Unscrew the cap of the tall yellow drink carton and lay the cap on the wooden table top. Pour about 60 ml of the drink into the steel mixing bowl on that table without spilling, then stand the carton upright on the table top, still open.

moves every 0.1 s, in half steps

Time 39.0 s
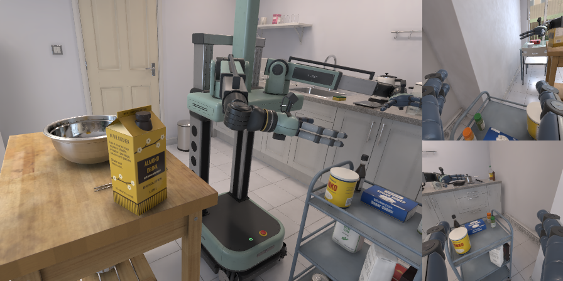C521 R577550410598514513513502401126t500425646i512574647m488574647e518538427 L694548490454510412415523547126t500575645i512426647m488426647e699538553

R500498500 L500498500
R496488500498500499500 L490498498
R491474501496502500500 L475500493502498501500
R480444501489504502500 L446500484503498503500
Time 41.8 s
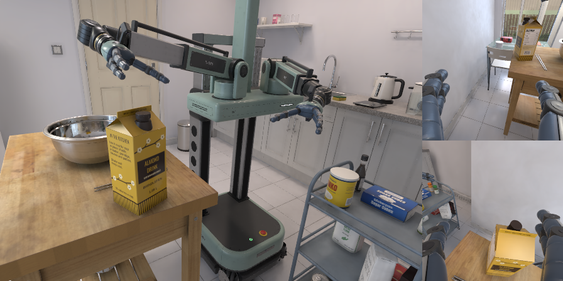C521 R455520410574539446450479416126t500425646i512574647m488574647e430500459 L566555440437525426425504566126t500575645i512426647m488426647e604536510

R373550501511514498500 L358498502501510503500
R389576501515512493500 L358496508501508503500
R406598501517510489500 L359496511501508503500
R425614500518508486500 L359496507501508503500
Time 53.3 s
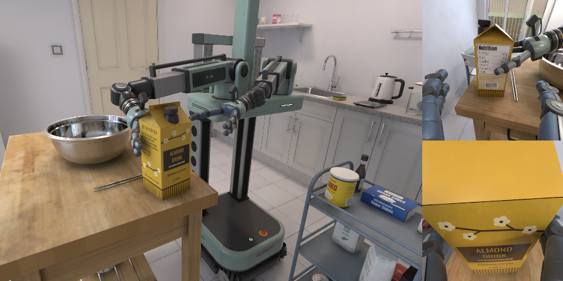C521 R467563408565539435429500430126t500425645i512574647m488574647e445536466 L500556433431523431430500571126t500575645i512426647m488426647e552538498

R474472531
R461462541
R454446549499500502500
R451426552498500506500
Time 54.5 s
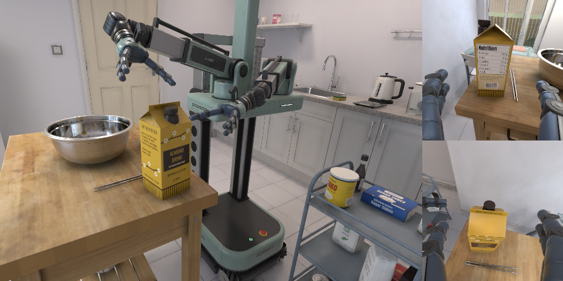C521 R459519417552556436434479428126t500425645i512574647m488574647e445492473 L500556433431523431430500571126t500575645i512426647m488426647e552538498

R535422468529504537500
R538436467532508535500
R539440465532510535500
R541442466532514535500
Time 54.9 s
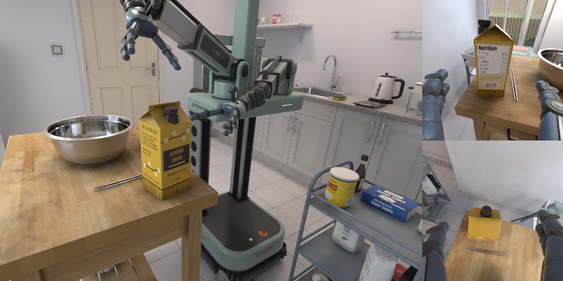C521 R464508412537576446436478426126t500425645i512574647m488574647e456473463 L500556433431523431430500571126t500575645i512426647m488426647e552538498

R541442464530516535500
R541442464527520536500
R541450464527522536500
R543466465528524534500
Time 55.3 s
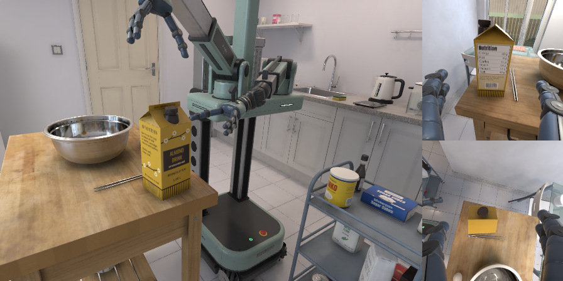C521 R470500406515589457433477429126t500425645i512574647m488574647e471458451 L500556433431523431430500571126t500575645i512426647m488426647e552538498

R538504467530522528500 L501498498
R532554471532520523500 L496500494
R524596477533514515500 L488504487
R517618483531510508500 L482506480
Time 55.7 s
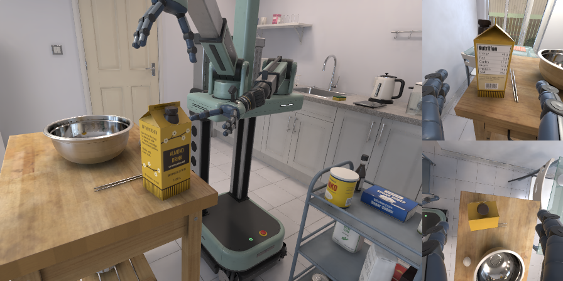C521 R475505401498596473428480433126t500425645i512574647m488574647e483459438 L499556433431523431430500571126t500575645i512426647m488426647e551539497

R512610490526506504500 L479508477
R508584495519504501500 L482506480
R507552498513502500500 L486504486
R504526501
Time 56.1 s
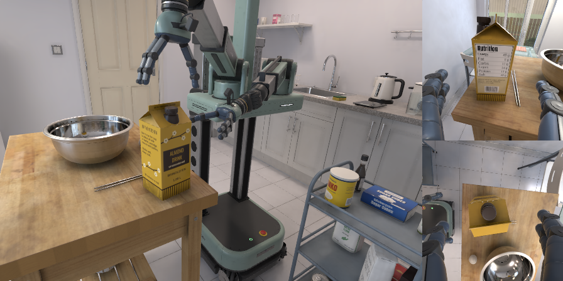C521 R476521400496599486427488433126t500425645i512574647m488574647e485471431 L496558429431523432430500571126t500575645i512426647m488426647e548540494

hold
hold
hold
hold
Rt500512500i500488500m500488500 L495500492t500495500i500505500m500505500
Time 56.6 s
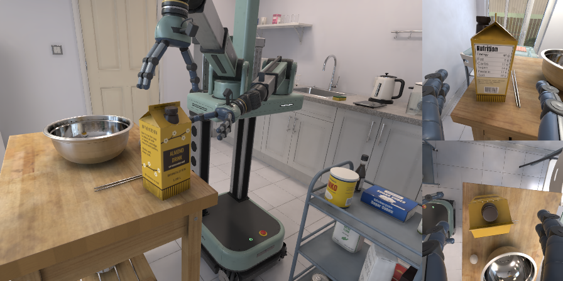C521 R476523400496599487427488433126t500425645i512574647m488574647e485472430 L495558429431523431430500571126t500575645i512426647m488426647e548540493

Rt500513500 L484504481
R502500501t500511499i500490499m500490499 L462512460t500495500i500505500m500505500
Rt500508499i500490499m500490499 L443518442500498500500t500497501i500502501m500502501
R503504499t500506500i500489500m500489500 L431522429t500485504i500512503m500512503
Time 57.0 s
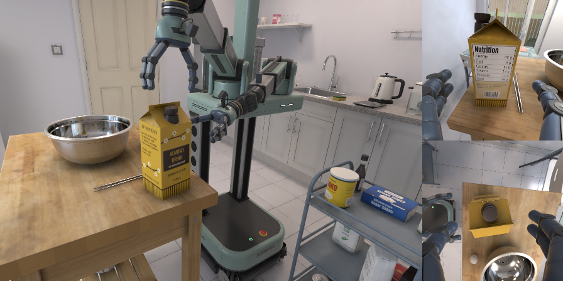C521 R476523400496599487427488433103t500439645i512560647m488560647e485472430 L490559423431523431430500571120t500569646i512432647m488432647e543542488

Rt500506500i500488500m500488500 L429522428t500496501i500504501m500504501
R502504501t500506500i500488500m500488500 L435520435t500486502i500512502m500512502
R502504501t500507500i500488500m500488500 L445516443t500507497i500495498m500495498
R502504501499498502500t500508500i500488500m500488500 L457512456
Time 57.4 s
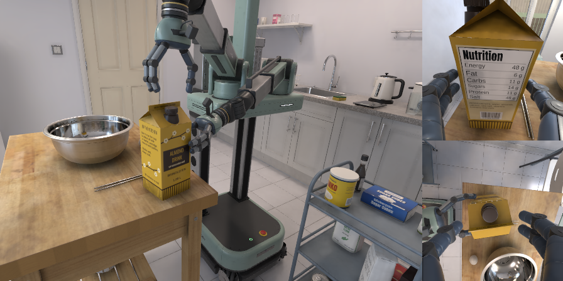C521 R476524400496599487427488433081t500447645i512545647m488545647e485473430 L479563412431523431429500571101t500559648i512441649m488441649e532545476

Rt500508500i500488500m500488500 L468508466t500510497
R504500501t500509500i500488500m500488500 L480504480t500504499
R504500501500500500500t500509500i500495500m500495500 L488502487
Rt500509500i500495500m500495500
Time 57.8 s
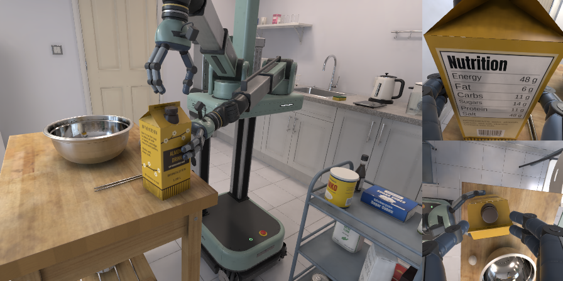C521 R476525400496599487427488432058t500457645i512532647m488532647e486473430 L474565407431523431429500570118t500569646i512434647m488434647e528546472

R502498501t500512500i500497500m500497500
Rt500503500i500496500m500496500
Rt500513497i500488497m500488497
Rt500504499i500497499m500497499
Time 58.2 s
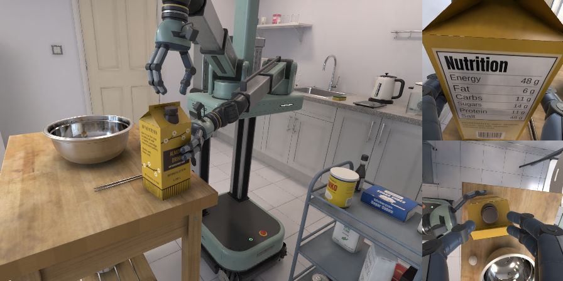C521 R476525400496599487427488433043t500467645i512527646m488527646e486474430 L474565407431523431429500570118t500569646i512433647m488433647e527547471

Rt500515497i500490498m500490498
Rt500499501i500505501m500505501 Lt500494500i500504500m500504500
hold
Rt500494502 Lt500495500i500504500m500504500
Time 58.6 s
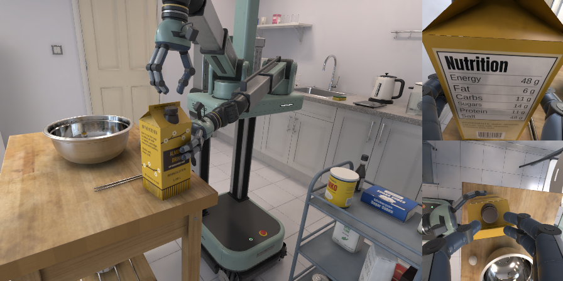C521 R476525400496599487427488433036t500473644i512525646m488525646e485473430 L474565407431523431429500570110t500564646i512437647m488437647e527547471

Lt500498500i500504500m500504500
Lt500498500i500504500m500504500
Lt500501500i500504500m500504500
Lt500503500i500504500m500504500
Li500504500m500504500
Li500504500m500504500
Li500504500m500504500
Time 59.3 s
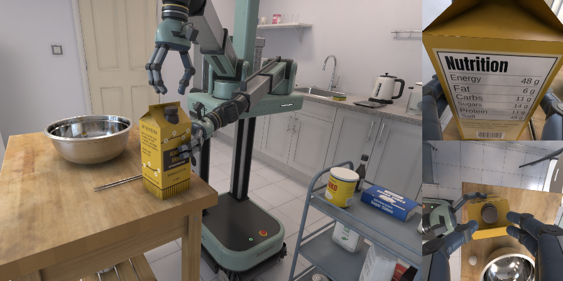C521 R476525400496599487427488433041t500470645i512528646m488528646e485473430 L474565407431523431429500570104t500564646i512444647m488444647e527547471

Li500504500m500504500
Lt500496500i500501500m500501500
Lt500487501i500506501m500506501
Lt500475501i500516501m500516501
Lt500465498i500526499m500526499
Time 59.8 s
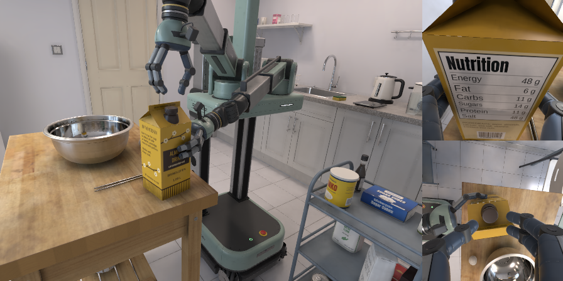C521 R476525400496599487427488433041t500470645i512528646m488528646e486473430 L474565407431523431429500570092t500556646i512447647m488447647e527547471

Lt500465497i500528498m500528498
Lt500464496i500530497m500530497
L502498501i500530497m500530497
Li500530497m500530497
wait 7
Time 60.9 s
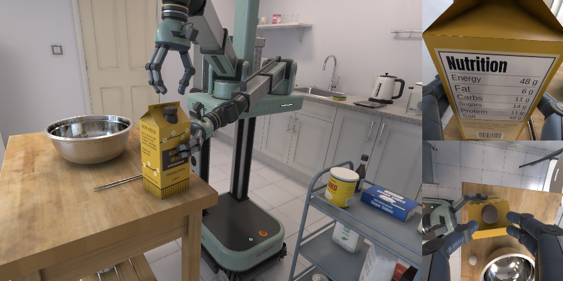C521 R476525400496599487427488433041t500470645i512528646m488528646e485474430 L473565407431523431429500571088t500554646i512449647m488449647e527547471

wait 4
L504500500
hold
hold
hold
R502506501504502500500 L504502500
R502516501510506497500
R500532500517510494500 L504502501
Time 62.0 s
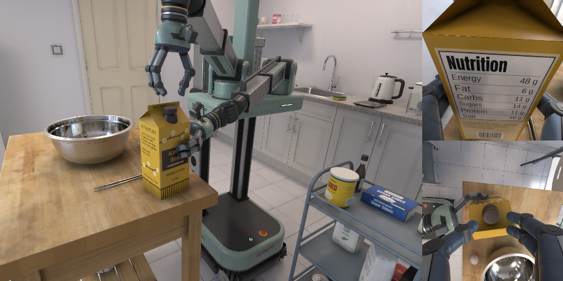C521 R476526400497599490426490434041t500470645i512528646m488528646e485474429 L473565407431523431429500571088t500554646i512449647m488449647e527547471

R501544498522514491500
R501546498520512493500
R502538501
R502526501
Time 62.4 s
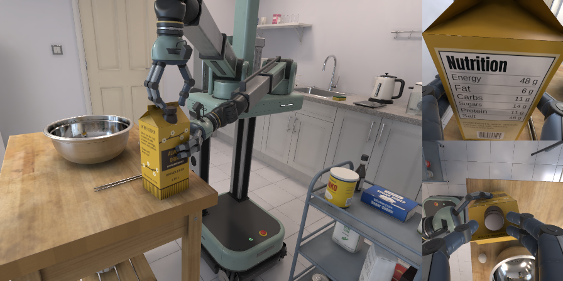C521 R475534400500600500422500438041t500470645i512528646m488528646e483480423 L473565407431523431429500571088t500554646i512449647m488449647e527547471

R504516501
hold
hold
hold
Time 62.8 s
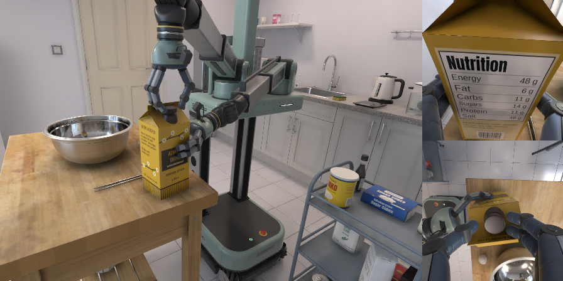C521 R476535400500600500422500438041t500470645i512528646m488528646e483482423 L473565407431523431429500571088t500554646i512449647m488449647e527547471

R502498501
hold
hold
Rt500511500i500490500m500490500
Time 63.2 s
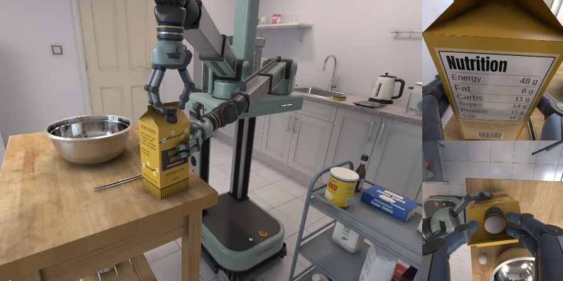C521 R475535400500600500422500438041t500470645i512528646m488528646e483482423 L473565407431523431429500571088t500554646i512449647m488449647e527547471

Rt500503499i500499500m500499500
Rt500503500i500497500m500497500
Rt500505500i500496500
Rt500504500i500496500m500501500
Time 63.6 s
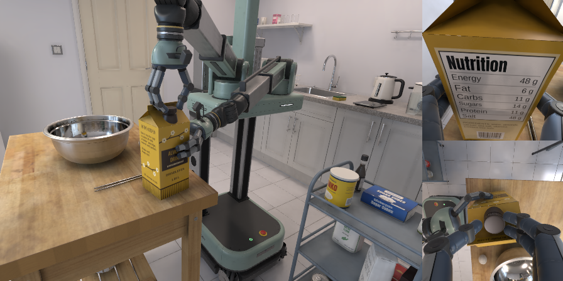C521 R475535400500600500422500438029t500477645i512523646m488524646e483482423 L473565407431523431429500571088t500554646i512449647m488449647e527547471

Rt500504500i500496500m500501500
Rt500501500i500499500m500499500
Rt500504499i500497499m500496499
Rt500503499i500498499m500497500
Rt500504499i500497499m500497500
Rt500504499i500496499m500497500
Rt500505498m500496499
Rt500502499i500498499m500498499
Rt500499500i500501500m500501500
Rt500497500i500503500m500503500
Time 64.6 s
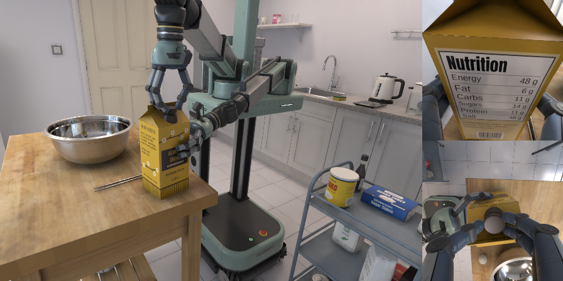C521 R475535400500600500422500438027t500478645i512522646m488524646e483482423 L473565407431523431429500571088t500554646i512449647m488449647e527547471

Rt500496500i500505500m500505500
Ri500504500
Rt500496500i500502500m500501500
hold
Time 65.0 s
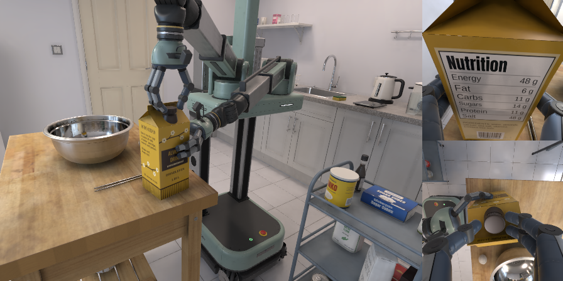C521 R475535400500600500422500438036t500474645i512526646m488527646e483482423 L473565407431523431429500571088t500554646i512449647m488449647e527547471

hold
R502498501
R499498502
R499496504
hold
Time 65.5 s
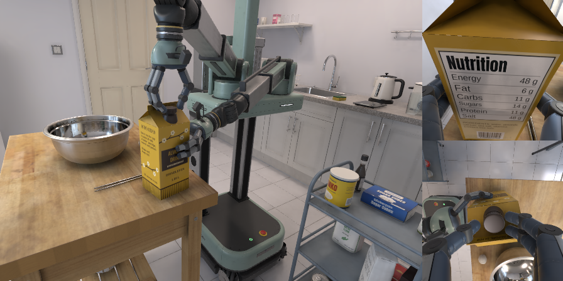C521 R475535401500600500422500438036t500473645i512526646m488527646e483482423 L473565407431523431429500571088t500554646i512449647m488449647e527547471

hold
hold
R502498501
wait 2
R502498501t500511500i500489500m500489500
hold
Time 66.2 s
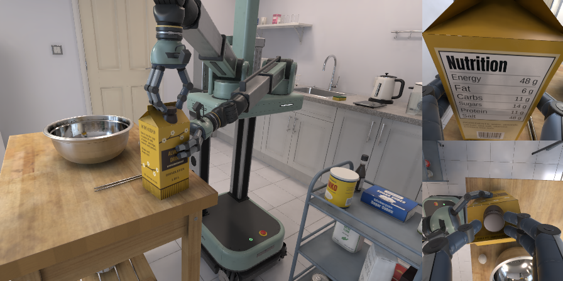C521 R475535401500600500422500438028t500478645i512522647m488522647e482482424 L473565407431523431429500571088t500554646i512449647m488449647e527547471

Rt500508500i500493500m500492500
R502498501500496500500t500506497i500494497m500497498
R502498501500484500500t500519490i500484493m500488494
R502500501500470500500t500523488i500481492m500485493
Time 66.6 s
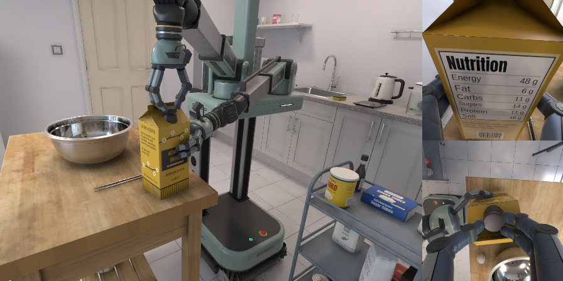C521 R475535401500600500425500434022t500480644i512521646m488519645e482481424 L473565407431523431429500571088t500554646i512449647m488449647e527547471

R502498501500458500500t500524489i500479492m500483494
R503498499500454500500t500524489i500477491m500482494
R503500499500450500500t500518492i500481493m500486495
R503504499502452501500m500487495
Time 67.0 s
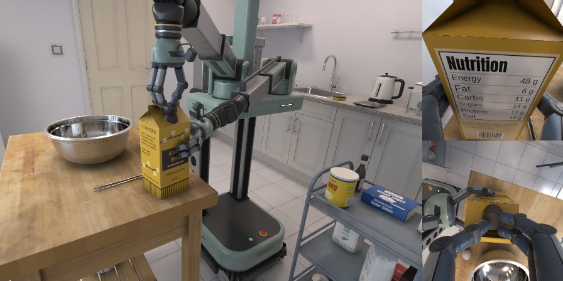C521 R474534401500600500443500418013t500487642i512519645m488514645e482481424 L473565407432523431429500570088t500554646i512449647m488449647e527547471

R504504500500464500500t500516493i500483494m500487495
Rt500517492i500482493
Ri500481493m500487494
Rt500518491
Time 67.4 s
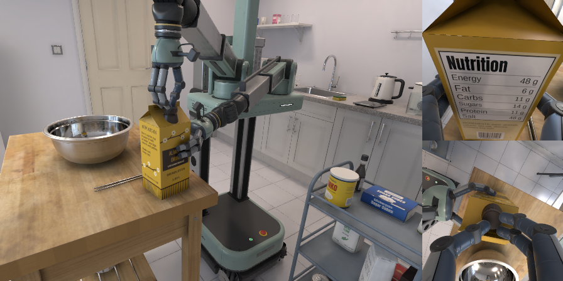C521 R474534401500600499453500412011t500488642i512518645m488513644e482481424 L473565407432523430428500570088t500554646i512449647m488449647e527547472

R506504500 L503502499
Rt500519490i500481493m500486493
Rt500503498i500489496m500494497
R503500503t500489505i500500501m500505501
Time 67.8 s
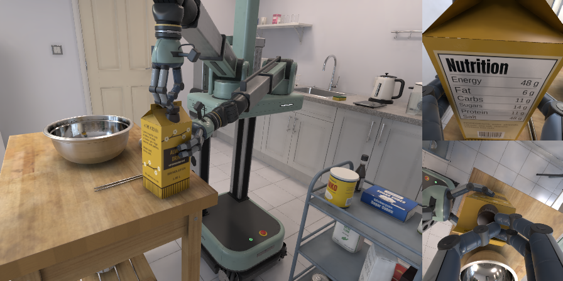C521 R474535400500600499454499411000t500502635i512511643m488507642e482481423 L474565408432522430429500570088t500554646i512449647m488449647e527547472

Rt500475510i500512504m500517504
R505498504502500501500t500471510i500516504m500520505 L500504496
R506502502502512501500t500476507i500515503m500516504
R506508502502534501500t500477505i500510501m500508501
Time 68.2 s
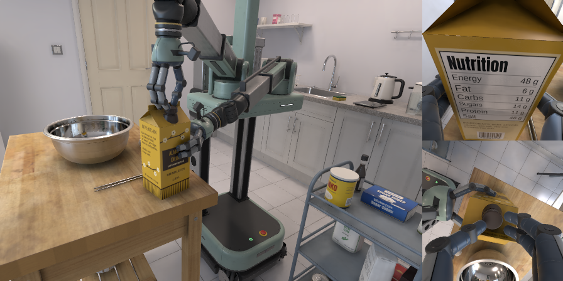C521 R475534401500600500451500413033t500476645i512527647m488526647e482480423 L473565407432523431429500570088t500554646i512449647m488449647e527547471

R504512500502556501500i500503500
R504508500500568500500t500497501 L503502499
R504504500500560500500t500503500i500499500
R504502501500538500500
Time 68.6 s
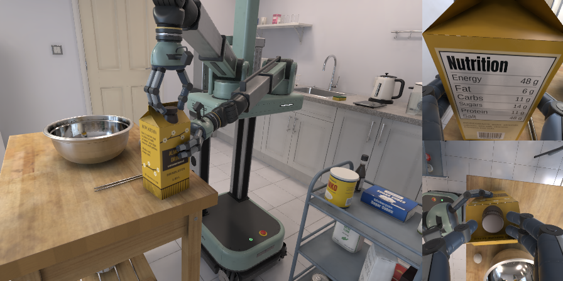C521 R475536401500600500425500434042t500469646i512528647m488527646e482482423 L473565407432523431429500570088t500554646i512449647m488449647e527547471

R502500501500518500500t500503499
hold
Rt500501500
hold
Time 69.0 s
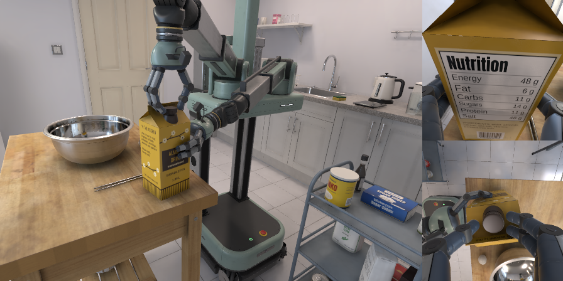C521 R475536400500600500422500438040t500471645i512528647m488528646e482482423 L473565407431523431429500570088t500554646i512449647m488449647e527547471

Rt500505500i500494500m500495500
Rt500512500i500488500m500489501
Rt500512500i500488500m500489501
R500502504500498500500t500505500i500494500m500489500
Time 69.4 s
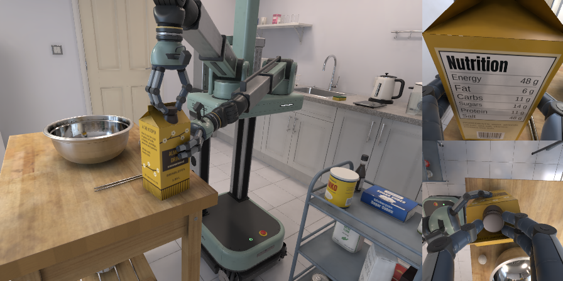C521 R475536400500600500422500438025t500478646i512522648m488519647e482482423 L473565407431523431429500570088t500554646i512449647m488449647e527547471

R501502503500496500500t500512495i500489496m500495498
R501502503500484500500t500525487i500478490m500487494
R501502503502470501500t500535479i500470485m500480490
R499500502502458501500
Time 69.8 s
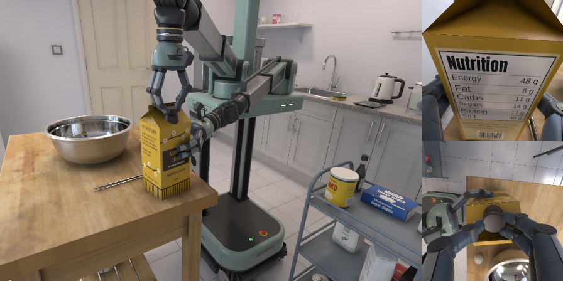C521 R475536401500600500428500430021t500481644i512521647m488517645e483482424 L474565407432523431429500570088t500554646i512449647m488449647e527547471

R497498501500452500500t500534481i500468485m500479491
R498498499500450500500
R498498499500452500500i500466485
R501498498500464500500i500466484m500482493
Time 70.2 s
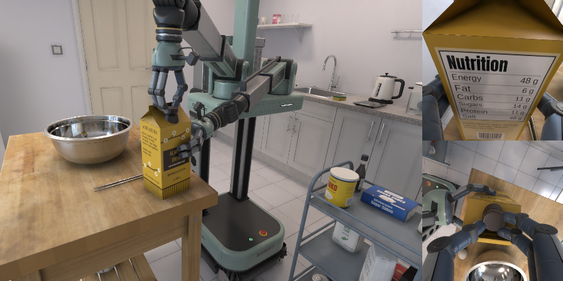C521 R475536401500600500448500415019t500482644i512522647m488513644e482483424 L474565407432523430428500570088t500554646i512449647m488449647e527547471

hold
Ri500465484m500485494
hold
hold
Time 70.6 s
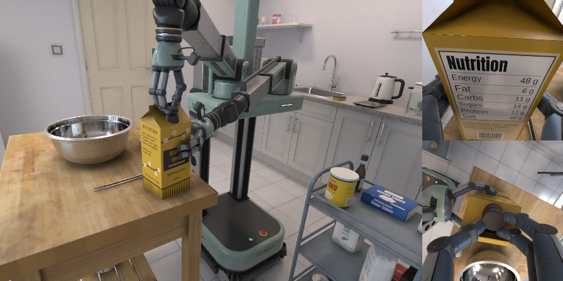C521 R474536401500600500452500412019t500482644i512522647m488512644e482483424 L474565407432523430428499570088t500554646i512449647m488449647e527547471

R504498495500502500500t500518493i500481494m500493498
R506498496500510500500t500499500i500499500m500501500
R507498494500514500500t500498500i500502500m500502500
R507498494500516500500t500497500i500504500m500504500
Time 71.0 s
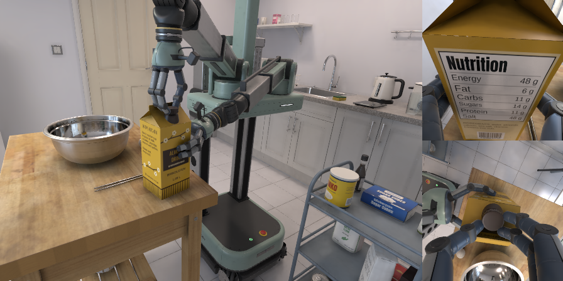C521 R475536401500600500447500415024t500478645i512524647m488514645e482482424 L474565407432523431429499570088t500554646i512449647m488449647e527547471

R506498496500526500500t500494500i500507500m500511501
R508498496500538500500t500493500i500504499m500514501
R507498498500548500500t500494500m500514501
R504498500500550500500t500498500m500507501
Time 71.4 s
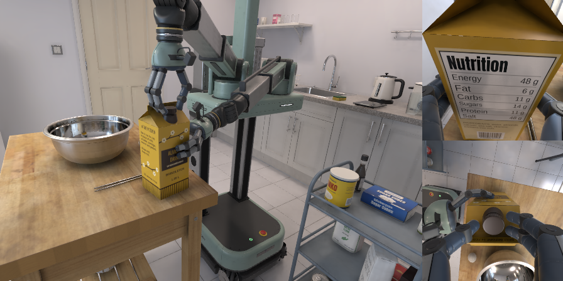C521 R475536400500600500430500428040t500471645i512528647m488528646e483482423 L473565407431523431429500571088t500554646i512449647m488449647e527547471

R504498500500538500500m500501501
hold
hold
hold
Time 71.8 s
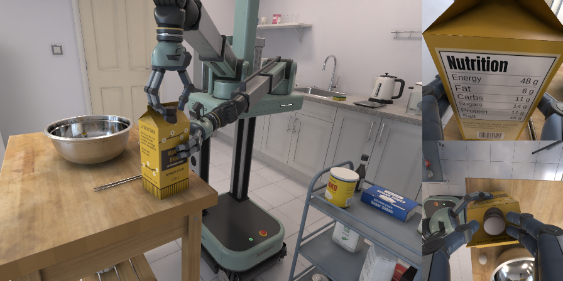C521 R475536400500600500422500438040t500471645i512528646m488528646e483482423 L473565407431523431429500571088t500554646i512449647m488449647e527547471

hold
Rt500505500i500494500m500494500
Rt500511500i500488500m500488500
R502498501500498500500t500511500m500488500
